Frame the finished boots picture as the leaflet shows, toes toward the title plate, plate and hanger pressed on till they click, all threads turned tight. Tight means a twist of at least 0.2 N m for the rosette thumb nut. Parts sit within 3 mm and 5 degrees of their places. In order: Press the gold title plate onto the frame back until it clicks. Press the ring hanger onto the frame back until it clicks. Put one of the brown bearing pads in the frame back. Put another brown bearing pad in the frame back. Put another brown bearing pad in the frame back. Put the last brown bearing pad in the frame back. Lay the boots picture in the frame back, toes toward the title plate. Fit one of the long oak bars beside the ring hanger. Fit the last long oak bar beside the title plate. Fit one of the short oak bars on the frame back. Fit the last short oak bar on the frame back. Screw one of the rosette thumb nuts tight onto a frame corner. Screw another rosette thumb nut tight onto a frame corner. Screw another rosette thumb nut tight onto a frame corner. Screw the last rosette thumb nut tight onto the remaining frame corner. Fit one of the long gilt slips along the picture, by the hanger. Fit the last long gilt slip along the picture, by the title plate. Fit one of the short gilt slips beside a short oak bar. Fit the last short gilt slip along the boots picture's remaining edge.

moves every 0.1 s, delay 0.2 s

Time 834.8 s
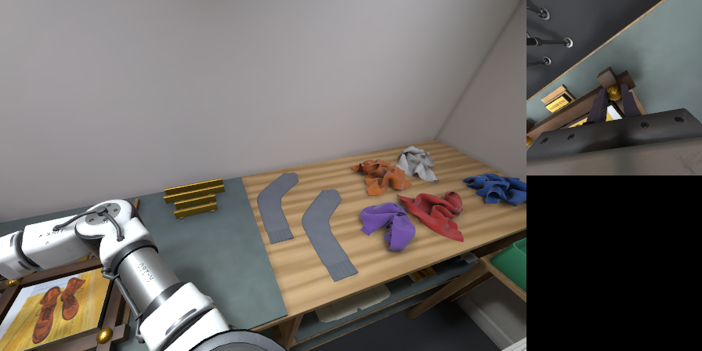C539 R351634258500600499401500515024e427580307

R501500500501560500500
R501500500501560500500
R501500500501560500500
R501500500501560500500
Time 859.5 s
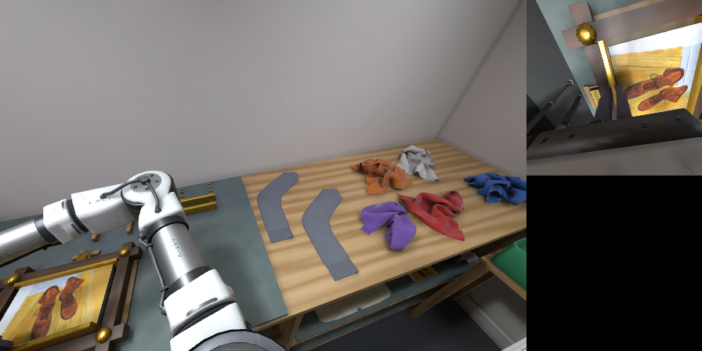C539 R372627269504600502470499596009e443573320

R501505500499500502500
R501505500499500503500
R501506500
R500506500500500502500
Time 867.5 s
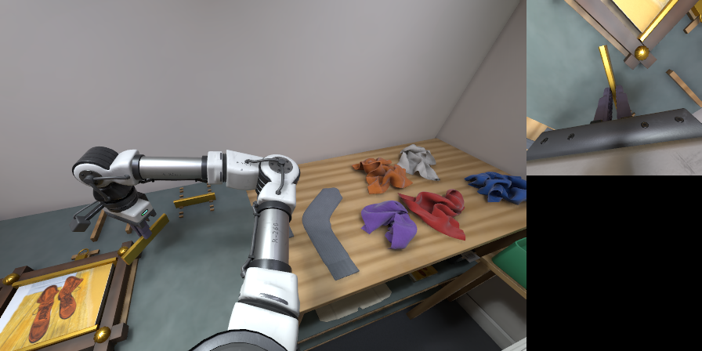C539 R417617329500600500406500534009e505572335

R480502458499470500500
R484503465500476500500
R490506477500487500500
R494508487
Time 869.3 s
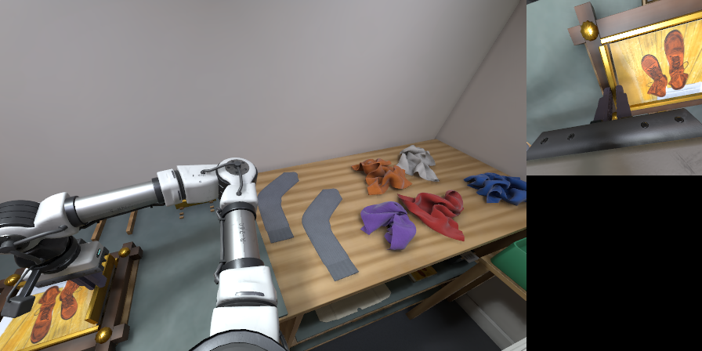C539 R401623299499600503404500471009e483575335

R500505500
R500506500
R500506500
R500506500
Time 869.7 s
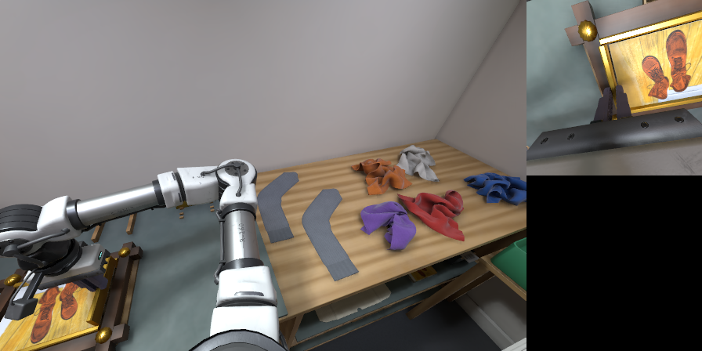C539 R401625299499600503404500471009e483576335

R500505500
R500505500
R500505500
R500506500
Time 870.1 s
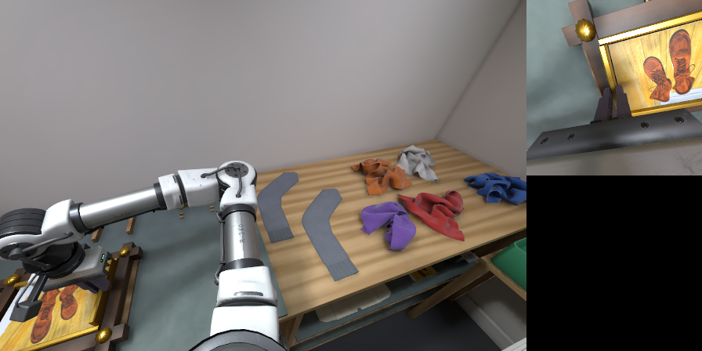C539 R401627299499600503404500471009e483577335

R500506500499500500500
R500506500498500500500
R500505501498500500500
R500505501
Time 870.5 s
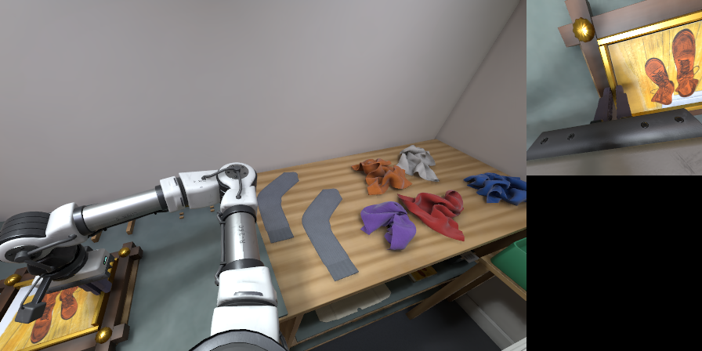C539 R401630299499600502404500471009e483578335

R500505500499500499500
R500506499
R500506500
R500504500
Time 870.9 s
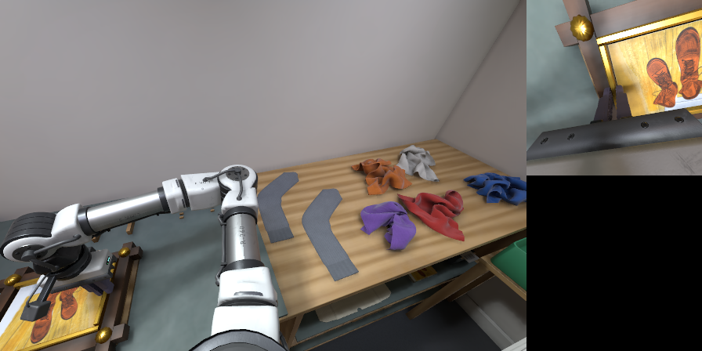C539 R401632299500600500404500471009e484580336

hold
hold
R500501500499500500510
R500500500
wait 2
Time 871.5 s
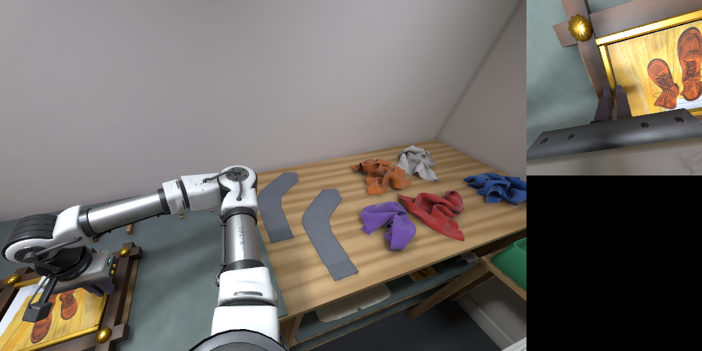C539 R401633299500600500404500471009e484581336

hold
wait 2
R501493502
R502488506500501500511
R507487518500507500500
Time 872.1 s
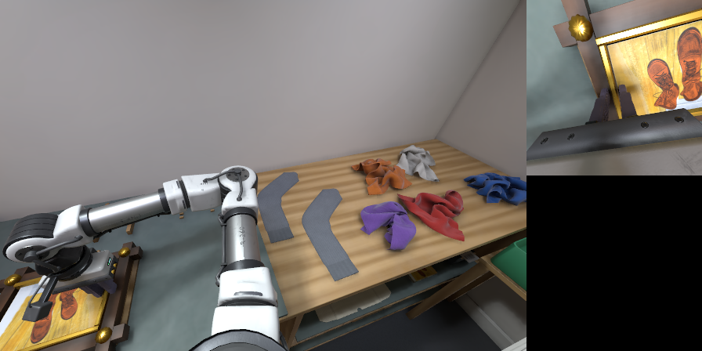C539 R401633299500600499404500471019e484581336

R512491531500515500500
R517495543500524500500e529501501
R520497549500531500500
R522498552501532500500
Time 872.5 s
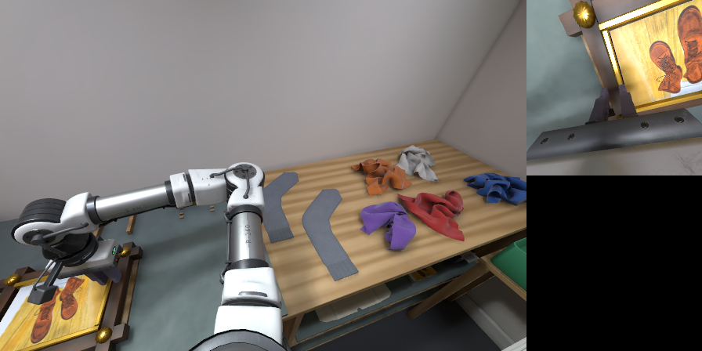C539 R404628306500600499402500481026e489578336

R522498553501531500500
R522498553500530499500
R521498553500530499500
R521499553501530500500
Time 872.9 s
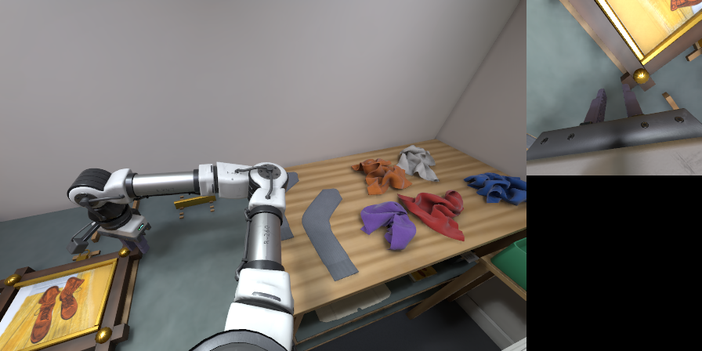C539 R412627324499600500402499520030e503578336

R521499553501529500500
R522498553501529500500
R522498552500530500500
R522499552500530500500
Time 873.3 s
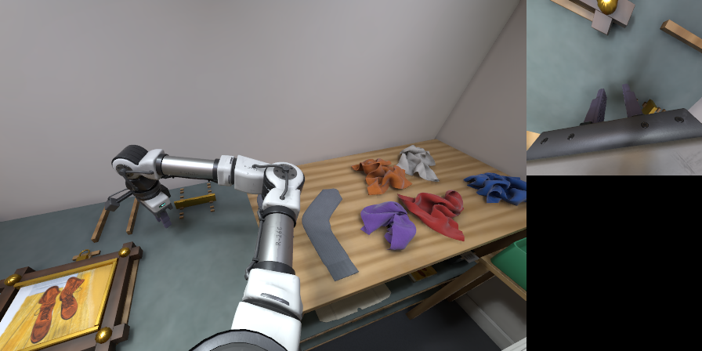C539 R422627349500600500423500563030e511577334

R520499551501528499500
R517499542501523499500
R512499530501517500500
R506500516501509500500
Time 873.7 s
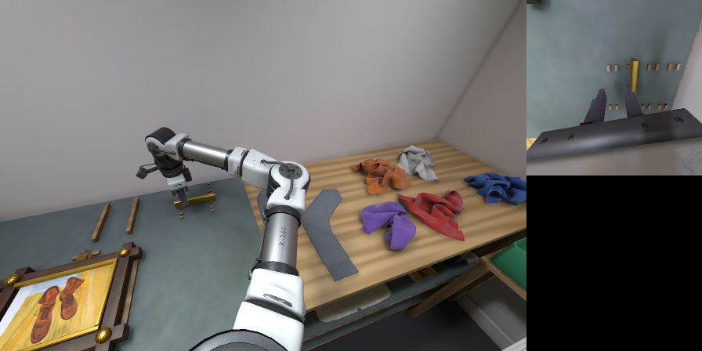C539 R431626371500600499456501590030e513576334

R502500506
hold
hold
R499505501e500507500
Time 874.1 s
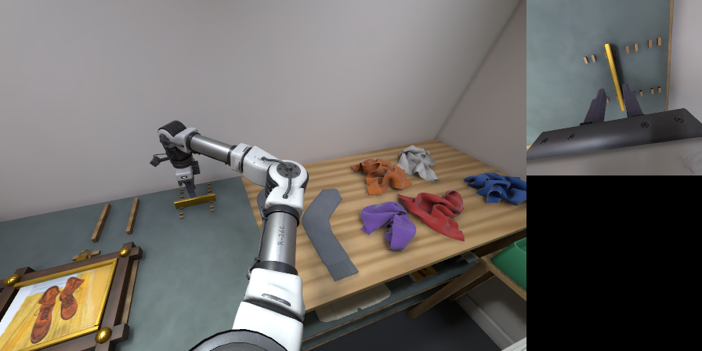C539 R434626379500600500471500596030e512576334

R499511502
R498517502
R499519502
R499516501
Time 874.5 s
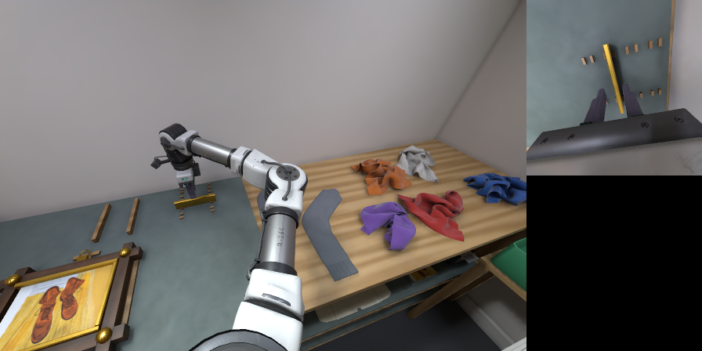C539 R434629380500600500471500596030e512578334

R500512500
R500506500
hold
R500500500
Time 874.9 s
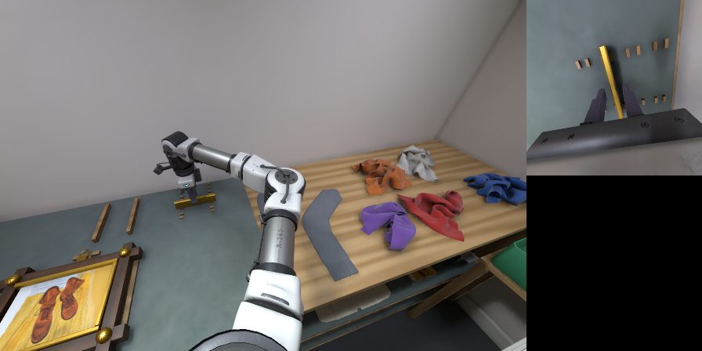C539 R433635380500600500471500596030e511581334

hold
R500500500500500500470
hold
hold
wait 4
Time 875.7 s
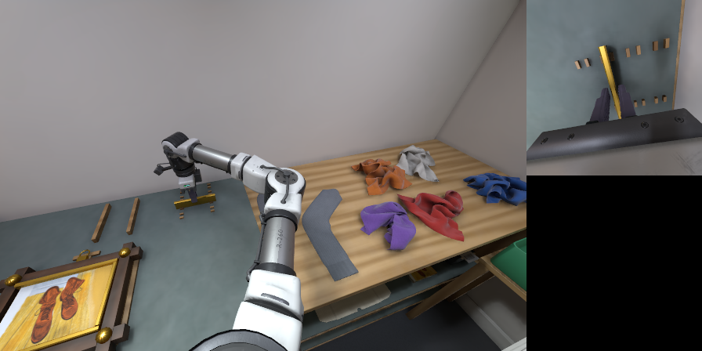C539 R433635380500600500471500596010e511581334

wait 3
R500492500
R500482500
R496471496
R491467490500501500500
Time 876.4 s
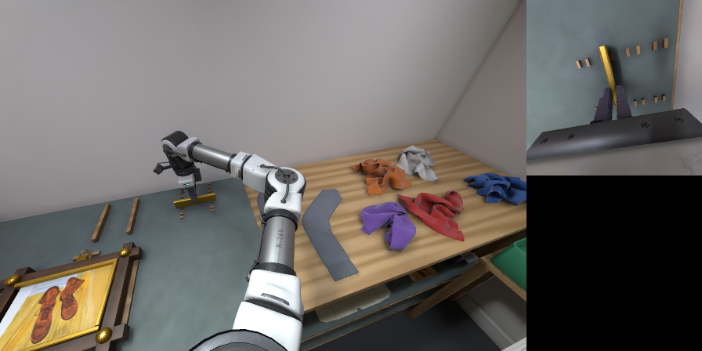C539 R433633380500600500471500596009e511581334

R480471478500508500500
R472480468500516500500
R465489461500520500500
R463495459500521500500
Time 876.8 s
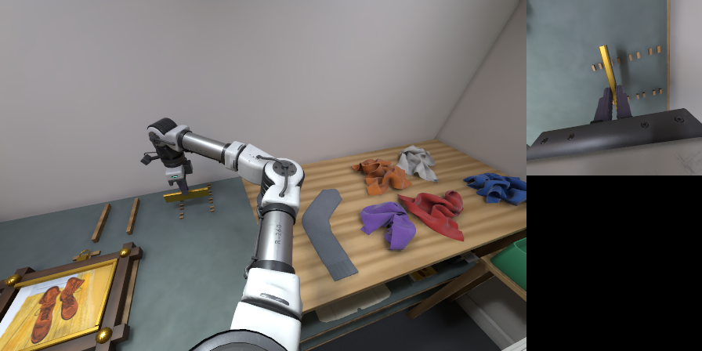C539 R428621374500600500478500598009e509575335

R461499458500520500500
R462500458500520500500
R462500458500519500500
R462499458500519500500
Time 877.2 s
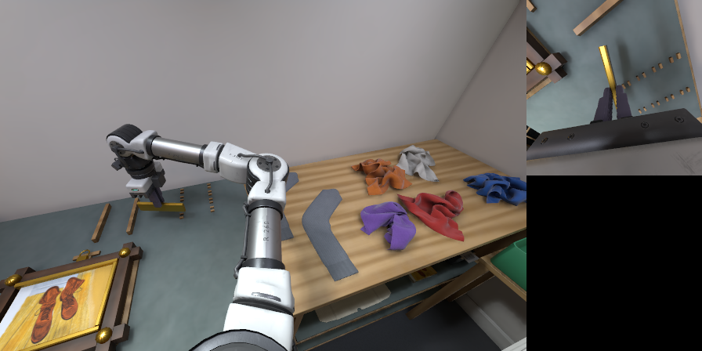C539 R414619359500600500504500600009e501572335

R462499457500520500500
R462500457500520501500
R462500458500519501500e464501496
R462500458500519500500
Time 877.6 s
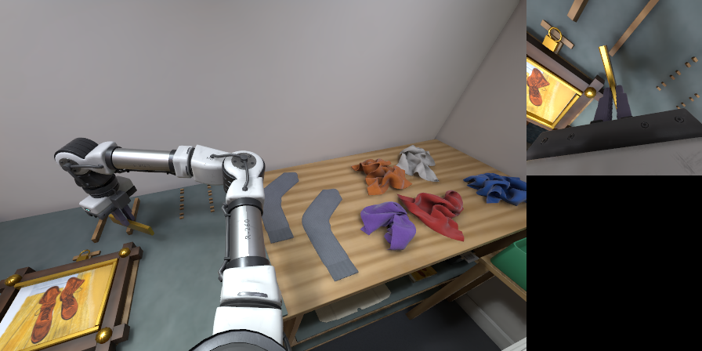C539 R396619339500600500535500594009e488570335

R462500458500520500500
R461500458501520500500
R462499458501519500500
R462499458500519501500
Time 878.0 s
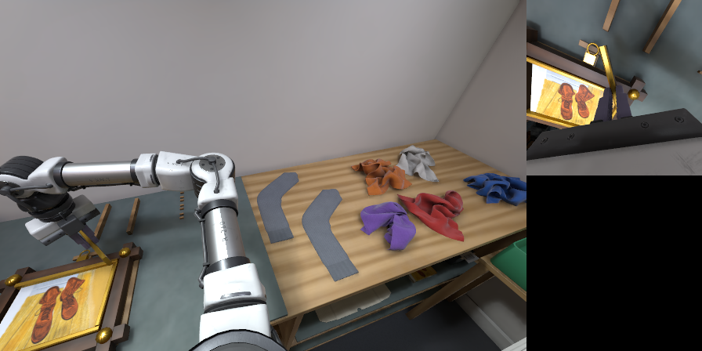C539 R382619323500600500557500582009e472570333

R462500458500520501500
R462500458500520500500
R462500457500520500500
R462500458500520501500
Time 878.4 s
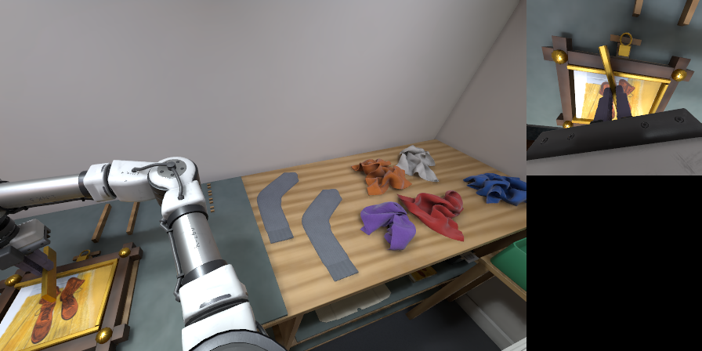C539 R364619303500600500580500560009e454568326

R464502461501519501500
R469503466501517501500
R479507476500511501500
R489508488
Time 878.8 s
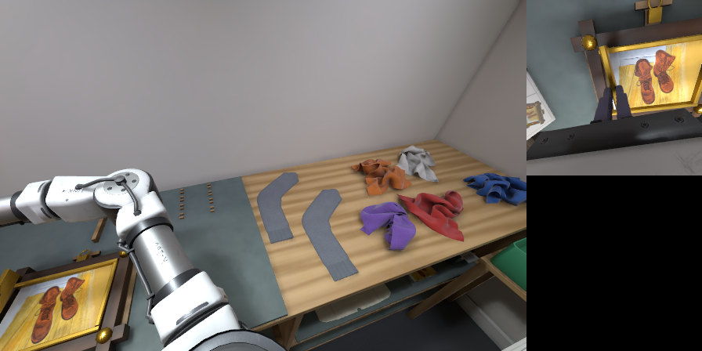C539 R349619287500600500593499536009e437567315

R496506496
hold
hold
hold
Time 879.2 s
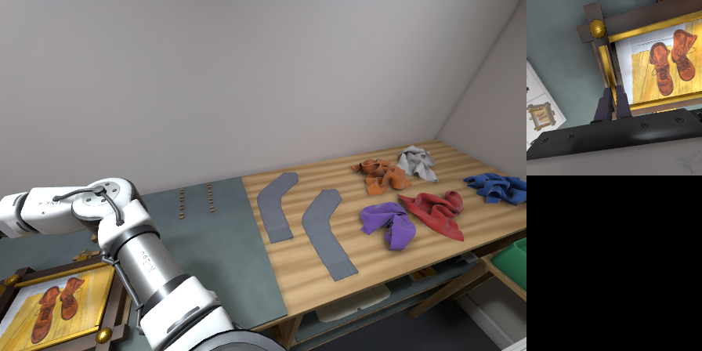C539 R345622282500600500596500529009e431569310

hold
R501501501
R503501502499500499500
R504501503
R505500503499500499500
R505501503499500499500
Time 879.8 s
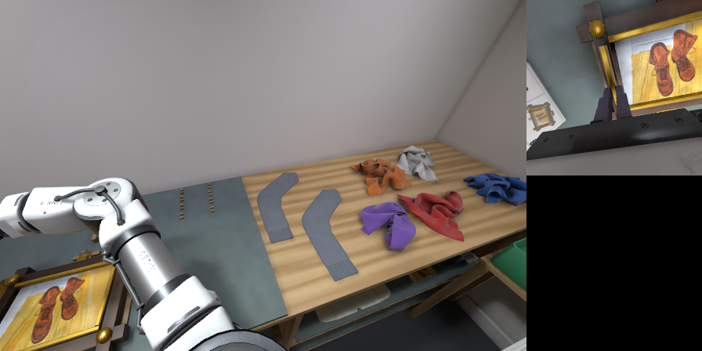C539 R345622282500600499596500530009e431569310

R504502503498500499500
R503503502
R502504501
R501505500
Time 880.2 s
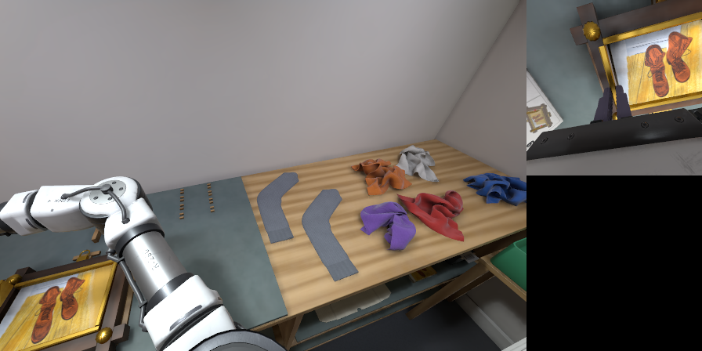C539 R347623283501600497596499530009e433569311

R500506500
R500506500
R500506500
R500505500
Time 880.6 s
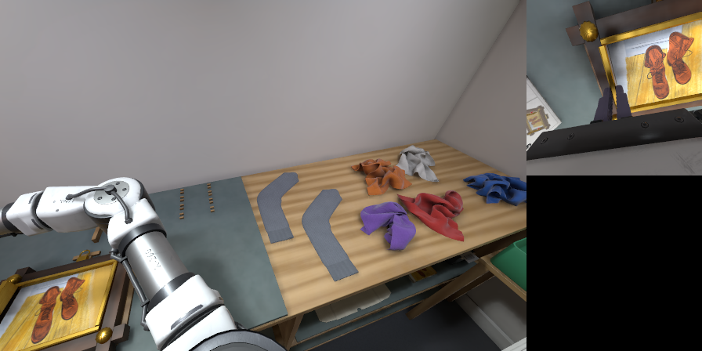C539 R348625283502600497596499530009e433570312

R500505500
R500506500
R500506499
R500506499501500500500
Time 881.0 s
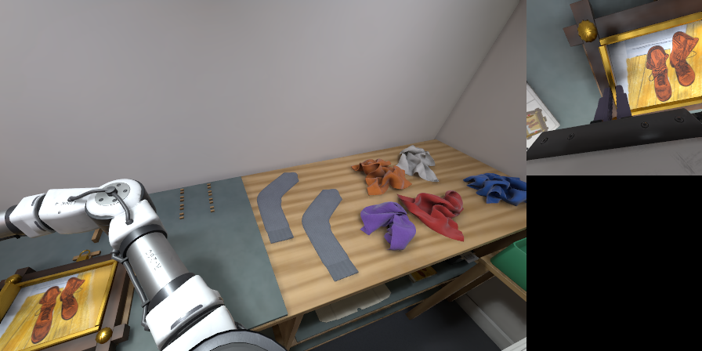C539 R348627284501600497596499529009e433572312

R500506499
R500506500502500501500
R500505500
R500505500
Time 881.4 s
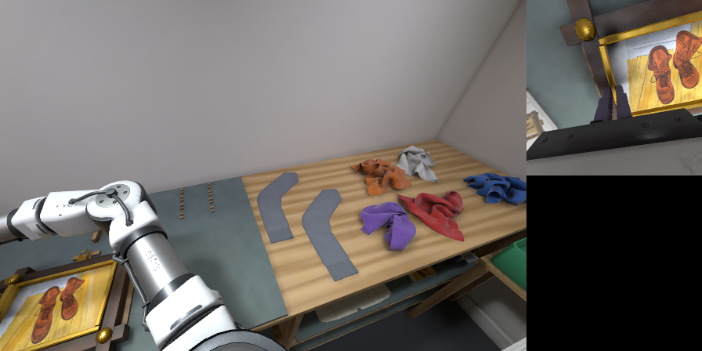C539 R348630283502600498596499530009e433573312

R500506499501500500500
R500506499
R500506500
R500504500
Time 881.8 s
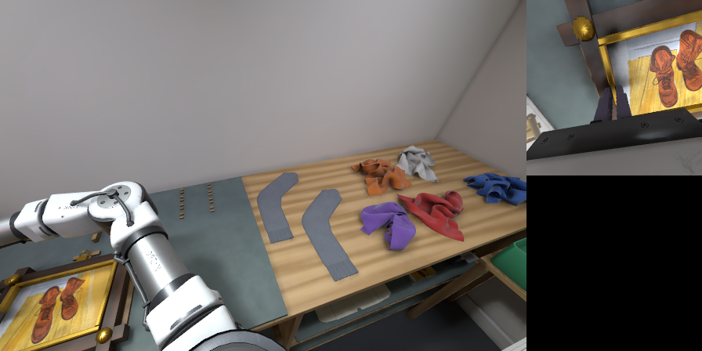C539 R348631283501600499596499530009e433573312

R500503500
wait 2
R500501500501500500510
R500500500
hold
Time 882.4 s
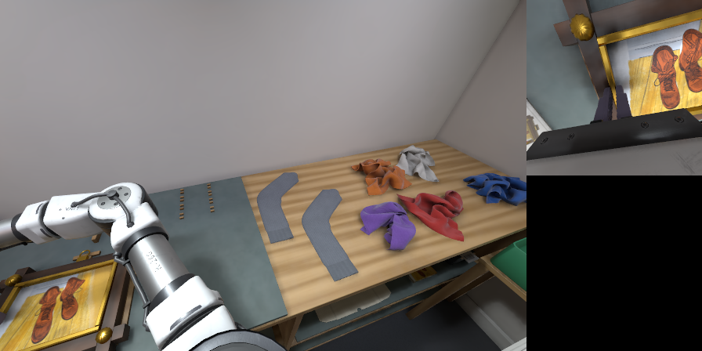C539 R348633283501600500596499530009e433574312

hold
hold
hold
R499494500
R500488500
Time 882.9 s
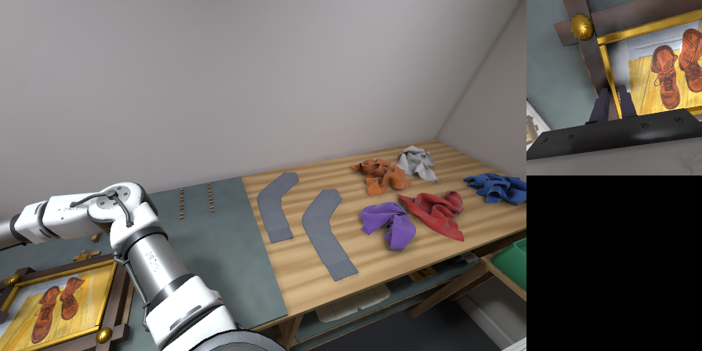C539 R348633283501600501596499530019e433574312

R500481499
R501476497500500500540
R502470492500500500540
R504466486500500500540e499486496
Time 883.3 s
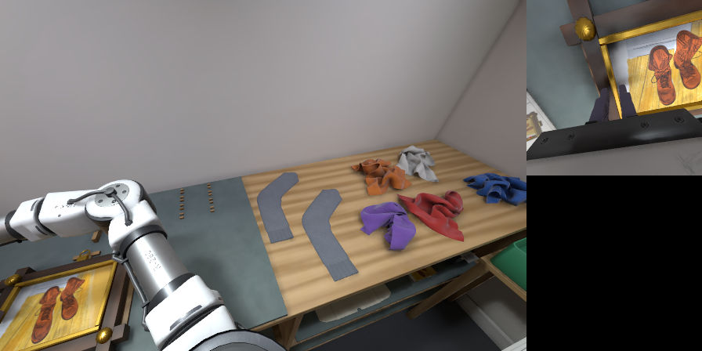C539 R348630283501600501596499530019e433571312

R506464480500500500540
R507464478500500500527
R506470480
R504479485
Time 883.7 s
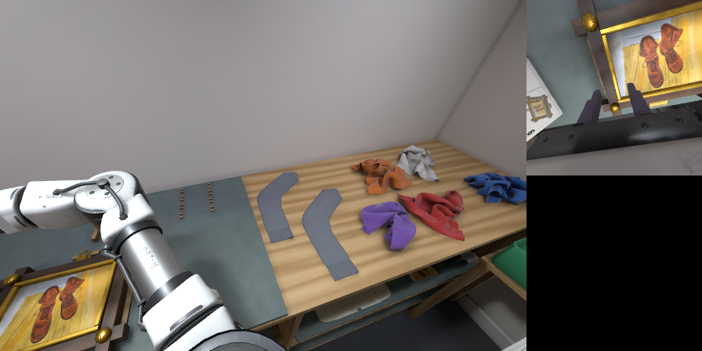C539 R349614278500600501595499530053e433564311

R502489492
hold
hold
hold
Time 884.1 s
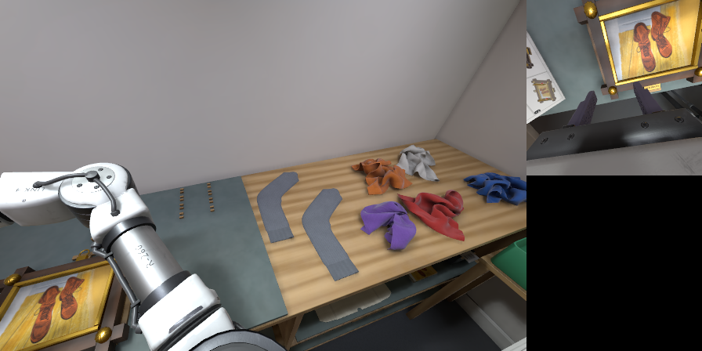C539 R351605271500600501595499530066e432559309

hold
hold
hold
hold
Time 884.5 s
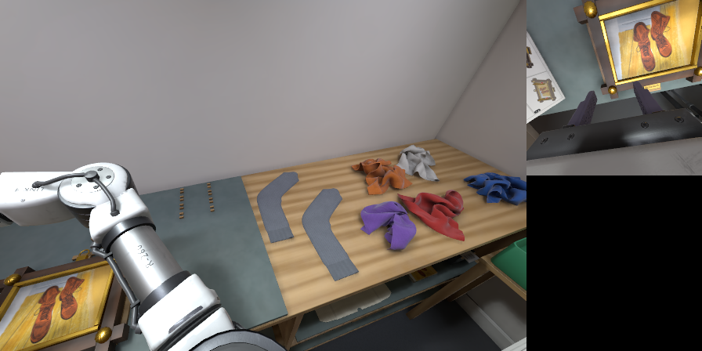C539 R351605271500600501595499530066e432559308

hold
hold
hold
hold
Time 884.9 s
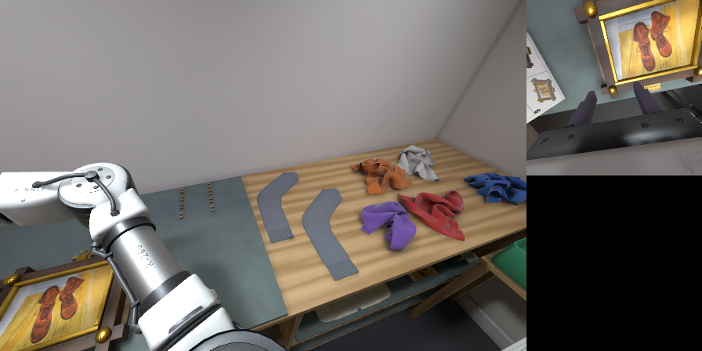C539 R351605271501600501595499530066e432559308

done
